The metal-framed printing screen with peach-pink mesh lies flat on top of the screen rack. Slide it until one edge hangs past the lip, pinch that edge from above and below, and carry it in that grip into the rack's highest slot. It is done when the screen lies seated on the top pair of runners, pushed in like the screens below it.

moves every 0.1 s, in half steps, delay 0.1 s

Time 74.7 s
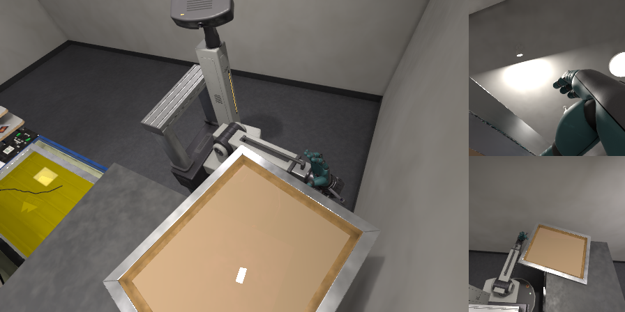C554 R525663335417461461523411541093t515477616i521617610m504620613r488620610l471615588e539709362

R466500462t500502500i500497503m500497503r500496503l500497503
R483500478t500504502i500498501m500498501
R492500488t500518507i500492503m500495502
R492500488t500499499i500499500m500498501
R490500486t500502501i500498502r500496503l500497503
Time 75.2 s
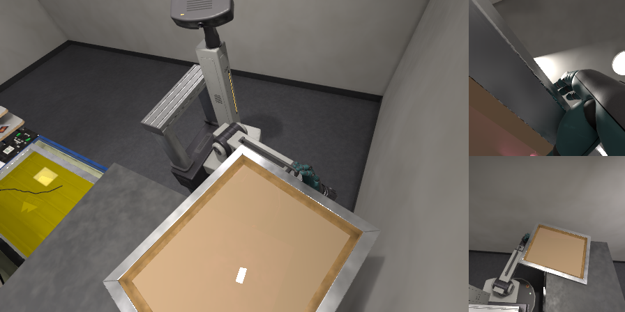C554 R516663326417461460522411541093t515482618i521613612m504617615r488617612l471612591e532709355

R490500486t500499499i500500501r500495503l500495504
Ri500498501m500499500r500495503
Rt500496498i500502499m500500501r500503498l500503498
Rt500494497
Rt500494497
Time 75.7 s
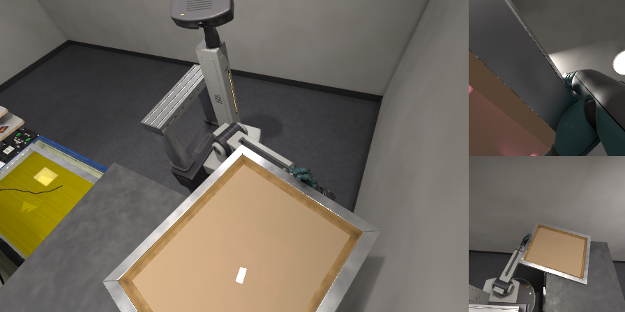C554 R514663324417461460522411541093t515483618i521612614m504616616r488612615l471608594e530709353

Rt500496498
R499500498
Ri500498501m500497501r500498501l501498501
Rt501500500i500495503m500494503r500495503l501495504
R501500498m500494503
Ri500496503m500496503r500496503l500495504
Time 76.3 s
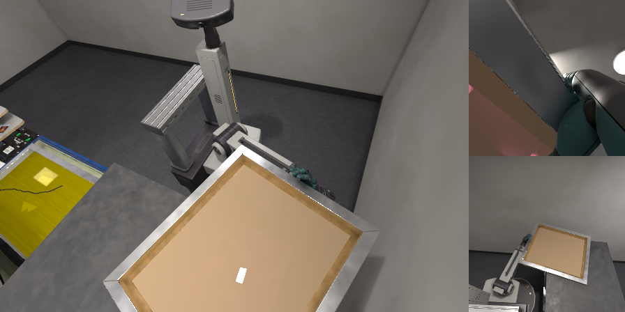C554 R514663324417461460522411541093t515478616i521611615m504612619r488613615l472608594e530709353

Ri500496503m500496503r500496502l500496503
Ri500495503m500496503r500496503l500495504
Ri500493503m500494502r500495503l500494504
Ri500494502m500494501r500495502
Ri500495501m500494500r500493501l500497502
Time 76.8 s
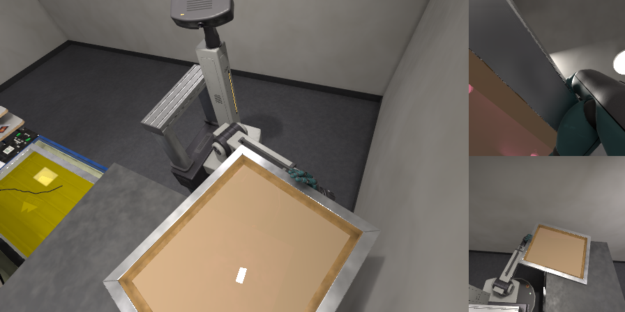C554 R514663324417461460522411541093t515478616i521603619m504605623r488607619l472600599e530709353

Ri500498501m500495500l500497502
Ri500501500m500495500r500496500l500496502
Rm500495500r500496500
Ri500499500m500495500r500496500l500496502
Ri500496501m500495500r499496500
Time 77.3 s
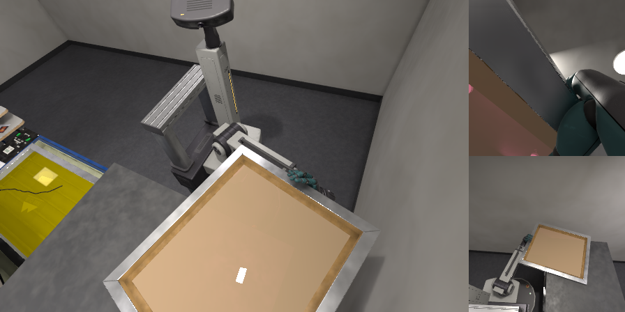C554 R514663324417461460522411541093t515478616i521601620m504596623r488598620l472595602e530709353

Ri500499500m500495500r499497500l500497501
Ri500501500m500495500r500497500l500496501
Ri500502500m500495500r500497500
Rm500495500r500497500l500501500
Ri500499500m500495500r500497500l500510496
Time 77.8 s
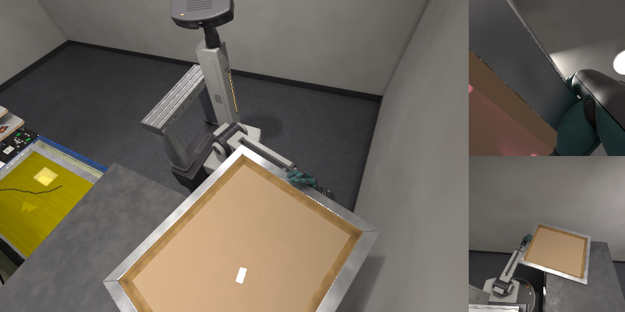C554 R514663324417461460522411541093t515478616i521600620m504588623r487593620l472590604e530709353

Ri500496501m500495500r500497500l500509496
Ri500497501m500495500r500497500l500503499
Ri500502500m500495500r500497500l500498501
Rm500495500r500496500l500501500
Ri500499500m500495500l501500500
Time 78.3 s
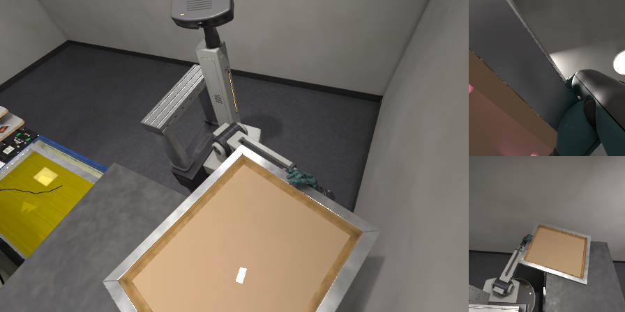C554 R514663324417461460522411541093t515478616i521599621m504581623r487589620l472596601e530709353

Ri500496501m500495500r500496500l500497501
Ri500497501m500495500r500496500
Ri500503499m500495500r500496500l500498501
Ri500503499m500495500r500496500l500505498
Ri500499500m500495500r500496500
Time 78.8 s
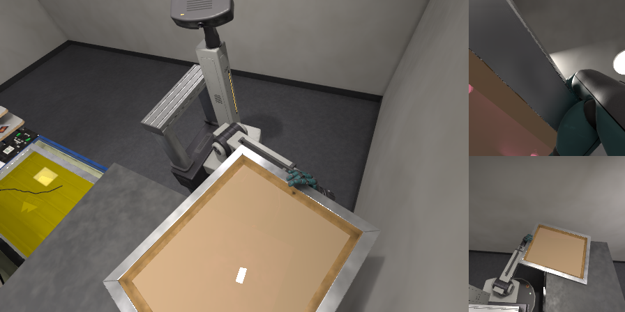C554 R514663324417461460522411541093t515478616i521598621m504573623r488582620l472594602e530709353

Rm500495500r500495500l500501499
Ri500502500m500495500r500495500l500497502
Rm500495500r500494500l500498501
Rm500495500r500494500l500503499
Ri500499500m500495500r500494500l500501499
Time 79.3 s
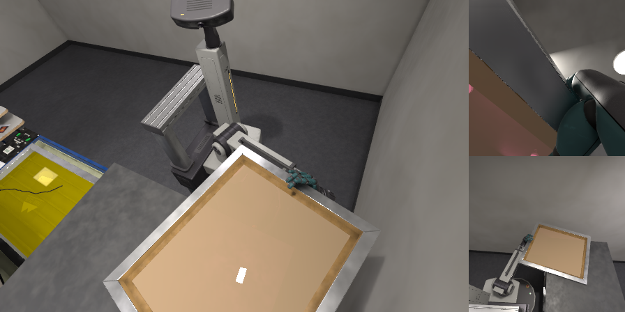C554 R514663324417461460522411541090t515478616i521600620m504565623r488575620l472596601e530709353

Ri500496501m500495500r500494500l500498501
Ri500497501m500495500r500494500l500498501
Ri500502500m500495500r500494500l500503499
Rm500495500r500494500l500501499
Ri500499500m500495500r500494500l500498501
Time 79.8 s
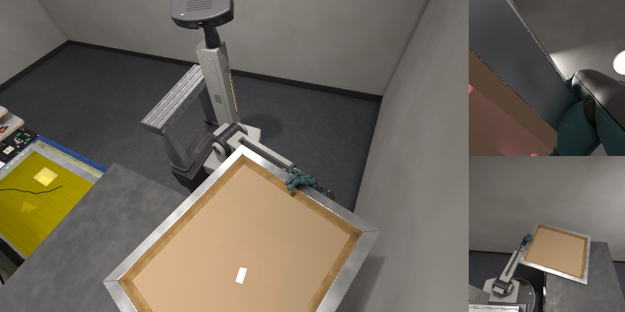C554 R514663324417461460522411541085t515478616i521598621m504557623r488565620l472598601e530709353

Ri500496501m500495500r500494500l500498501
Ri500497501r500494499l500503499
Ri500503499r500494499l500502499
Ri500503499r500494500l501498501
Ri500499500
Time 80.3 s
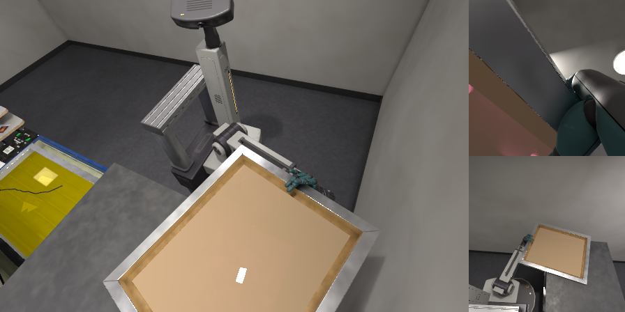C554 R514663324417461460522411541082t515478616i521598621m504551623r488555619l471598600e530709353

Rr500497500
Ri500502500l500496502
Ri500504499
Ri500503499l500496502
Ri500499500l500496502
Ri500499500l500496501
Ri500501500l500496501
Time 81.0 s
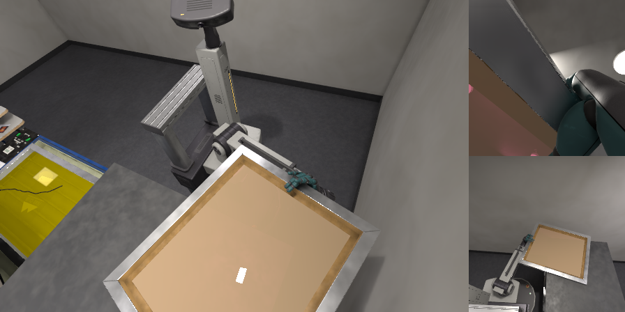C554 R514663324417461460522411540082t515478616i521599620m504551623r488552619l472589604e530709353

hold
Rl500501500
Ri500499500
Ri500496501l501500500
Ri500499500l500497501
Ri500501500
Rl500497501
R501490498l500496501e500490500
R501474498i500499500l500496501e500474500
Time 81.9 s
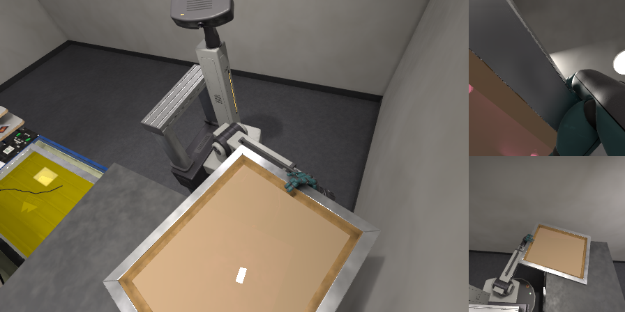C554 R514663324417461460522411540083t515478616i521600620m504551623r488552619l472585606e530709353

R501458498i500496501l500496501e501458502
R500448500500500500500i500497501l501496501e500450500
R500450500i500502500l501496501e501450502
R500454500l500495501e502452501
R500464500i500499500l500495501e504460501
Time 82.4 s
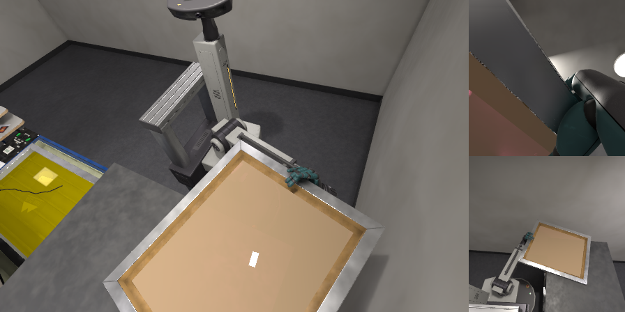C554 R514653324418459460524412541082t515478616i521598621m504551623r488552619l472578607e530699353

R500480500i500496501l500494500
Ri500497501
Ri500503499l500496500
Ri500503499l500494500
Ri500498500l500494500
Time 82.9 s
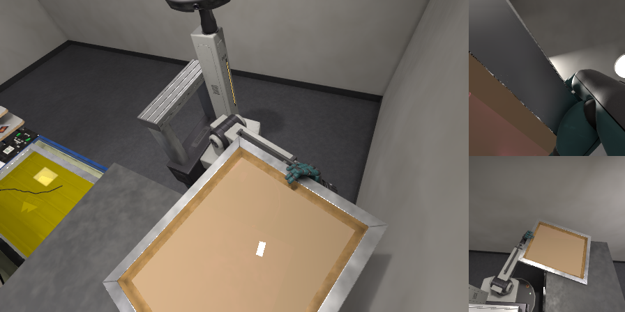C554 R514649324418459460524412541081t515478616i521597621m504551623r488552619l472571608e529695353

Ri500497501l501494500
Ri500503499l501501500
R499488498i500504499
R499476496503498495500i500501500
R496460495i500497501
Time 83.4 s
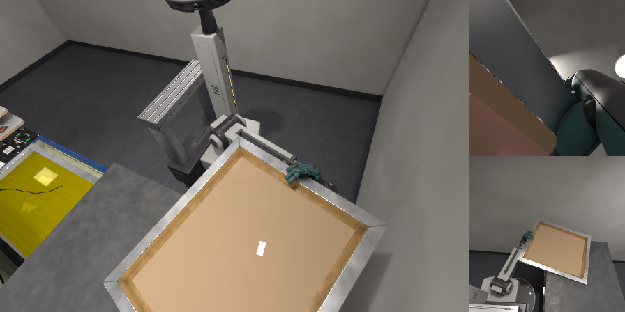C554 R514648324418459460524412541083t515478616i521599620m504551623r488552619l473567608e529694353

R493448491502500493500
R488432489504500493500i500496501
R487422485506500492500i500496501
R485420484508500491500i500496501
R482420482508500491500i500496501
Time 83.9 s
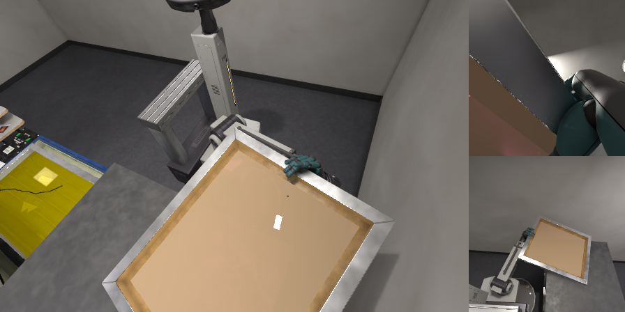C554 R512634321416464459520410537080t515477616i521595622m504551623r488552619l473568608e529681352

R480420481509500489500i500496501
R481422478509500489500t500501500i500495501
R481424476510500491500i500495501
R478426475508500491500i500495500
R479432477508500491500
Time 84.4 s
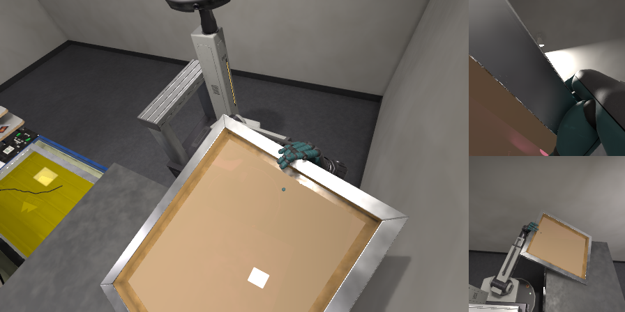C554 R507614316414475456512405529077t514477615i521587623m504551623r488552619l473568608e529661350

R481442478506500492500i500497500
R485456484505500494500i500495500
R488468489503500497500i500495500
R494480493
Ri500496500
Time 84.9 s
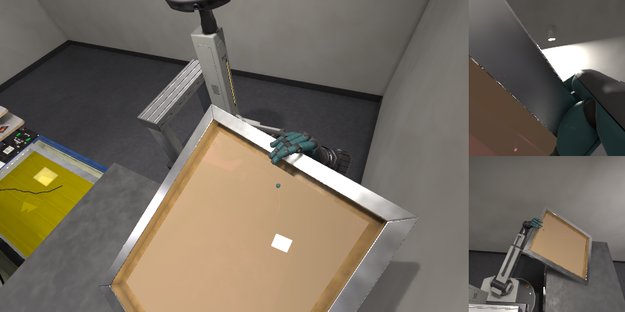C554 R503601311413484454506403522074t514477615i521580623m504551623r488552619l473568608e528647347

Ri500495500
Rt501501500i500495500
R499500498t501508504i500509500m499508502r499509502l499513499
Rt499527506i500520498m499538501r499541501l499526495
Rt501529506i500521498m500544500r499542501l498528492
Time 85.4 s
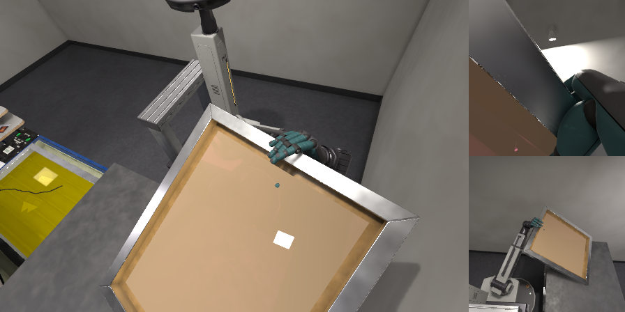C554 R502600310413484454506403522073t514477615i521577623m504553624r487554620l472571608e528646347

Rt501527504i500516497m501534498r501531499l501516494
R499496498500500500500t505513502i500512497m501521498r501521497l501508496
R499494498t504502499i500510496m500516496r501517496l500509494
Rt505501499i500505498m500503499r501503499l499504498
Rt502502500i500495502m500495500r500495500l499500500
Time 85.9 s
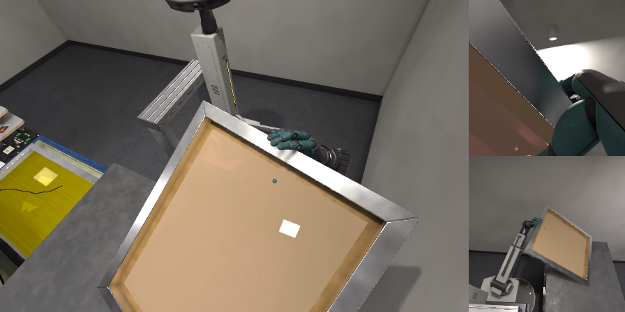C554 R502600310412484454506403522092t514497622i521604619m504604623r487605619l472600599e528646347

Rt500503501i500494502m500497501r500496501l500498502
Rt500503501m500498501r500497500l501498501
Rt501502501i500498501m500496500r500496500
Rt502502500i500496501l500499501
Rt502499500i500496501m500496500r500496500
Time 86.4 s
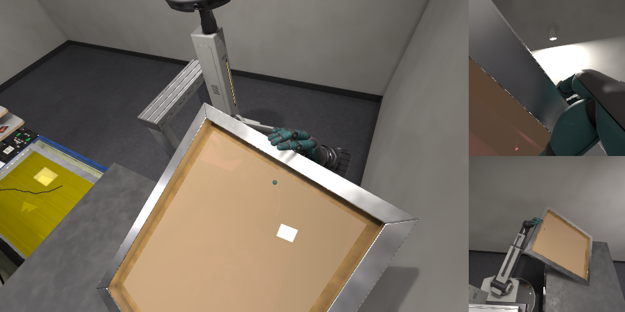C554 R502600310412485454506403522093t513490621i521600620m504600623r488599620l472600599e528646347

Ri500497501m500495500r500496500
Rt502502501i500503499m500495500r500496500l500499501
Ri500502499m500496500r500496500l500497502
Ri500499500m500495500r500496500
Rm500495500r500496500l500496502
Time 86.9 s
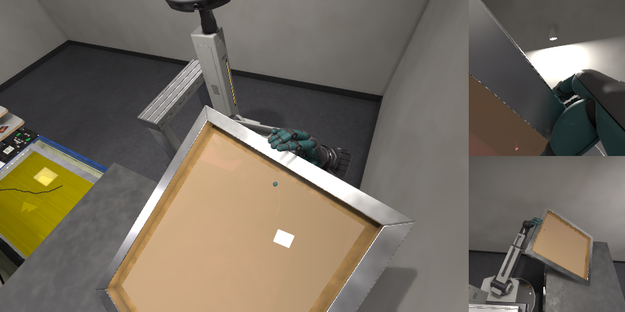C554 R502600310412485454506403522093t512483620i521598621m504593623r488593620l472598600e528646347

Ri500503499m500495500r500496500l501496502
Rm500495500r500496500l501496502
Rm500495500r500496500l500496502
Rm500495500r500496500l500496502
Ri500505499m500495500r500496500l500496502
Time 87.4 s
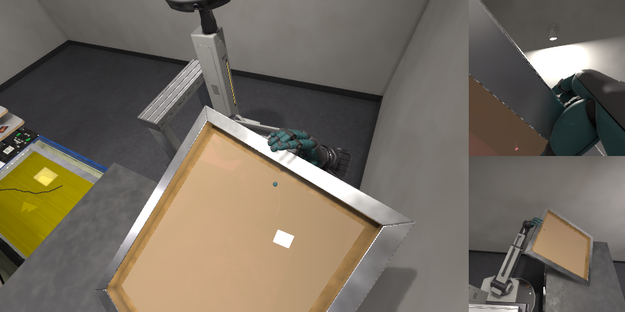C554 R502600310412485454506403522093t512483620i521600620m504585623r488587620l472592603e528646347

Rm500495500r500496500l500496501
Rm500495500r500495500l500496501
Rm500495500r500495500
Rm500495500r500495500l500501500
Rm500495500r500495500l500501500
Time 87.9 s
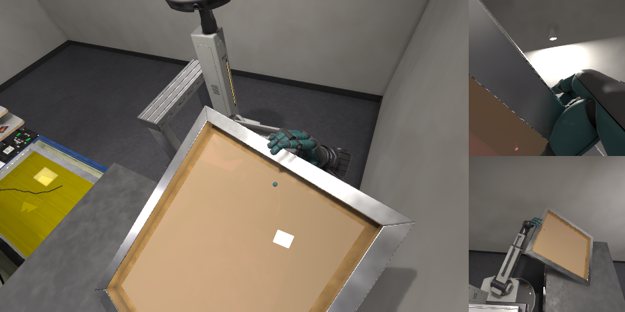C554 R502600310412485454506403522093t512483620i521605618m504577623r488580620l472586605e528646347

Rm500495500r500495500l501500500
Rm500495500r500495500l500497501
Rm500495500r500494500l500497501
Rm500495500r500494500l500497501
Rm500495500r500494500l500496501
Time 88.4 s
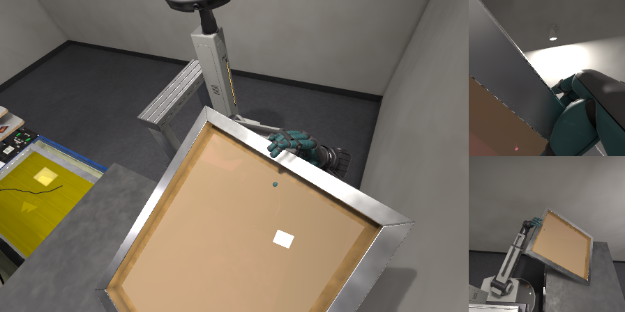C554 R502600310412484454506403522090t512483620i521605618m504569623r488572620l472584606e528646347

Rm500495500r500494500l500495501
Rm500495500r500494500l500495501
Rm500495500r500494500l500496501
Rm500495500r500494500l500497501
Rm500495500r500494500l500495501
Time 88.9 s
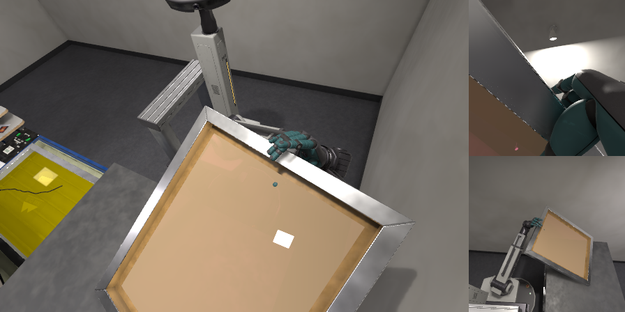C554 R502600310412484454506403522086t513482620i521605618m504561623r488562620l472578607e528646347

Rm500494500r500494500l500495500
Rm500494500r500494500l500495500
Rt502509502i500498501m500499499r499502501l500504500
Rt502516504i500495502m500500499r500521500
hold
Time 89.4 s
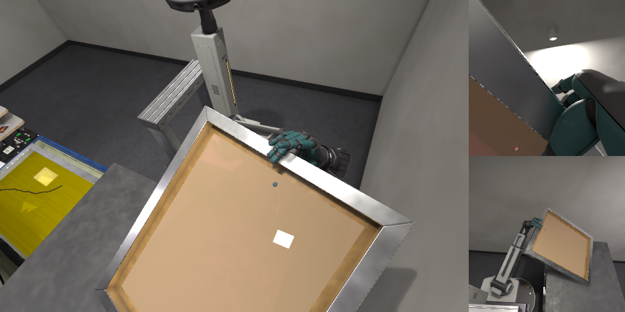C554 R502600310412484454506403522081t513483620i521605619m504553623r488554620l472573608e528646347

Rt502514503i500497501
hold
hold
hold
hold
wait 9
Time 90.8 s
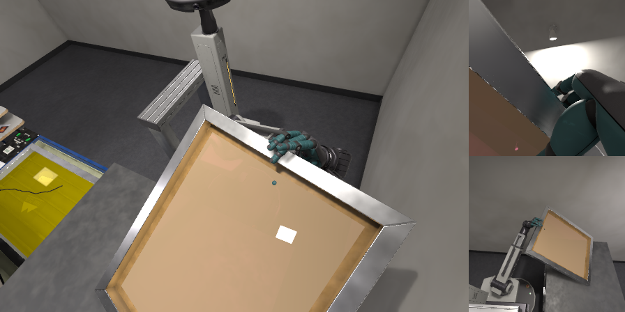C554 R502600310412484454506403522071t513491623i521600620m504554622r488575620l472577607e528646347

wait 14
Rt502508501
hold
hold
R502504501
R506512505
R510520507497500503500
R512528511495500504500
R515538515493500506500
R517546516493500506500
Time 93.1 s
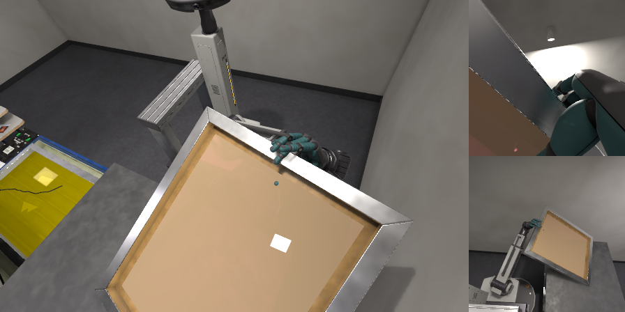C554 R504605312413483454507403523071t513491623i521600620m504554622r488575620l472577607e529651349

R518554518491500507500
R520562519491502507500
R520570519491500507500
R520574517492500509500
R518576518490500509500
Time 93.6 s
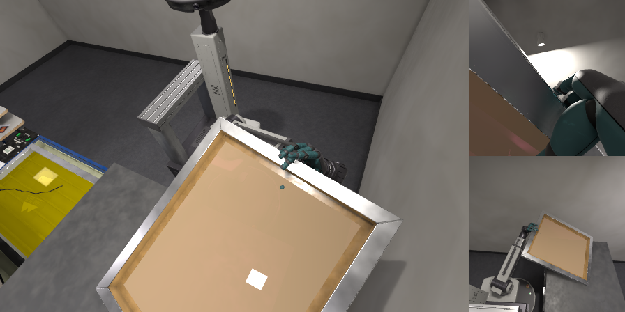C554 R509621317414474456513405530071t512491623i521600620m504554622r488575620l472577607e530667352

R515576516490500507500
R514576513491500507500
R512576511491502507500
R509574510491502507500
R509570508491500507500
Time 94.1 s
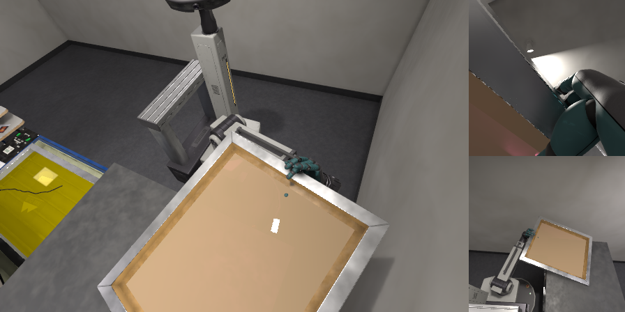C554 R513642322416465458520409537071t512491623i521600620m504554622r488575620l472577607e530688353

R506562505491500507500
R505554503493500506500
R503544503493500504500
R502536501495500504500
R502526501495502504500
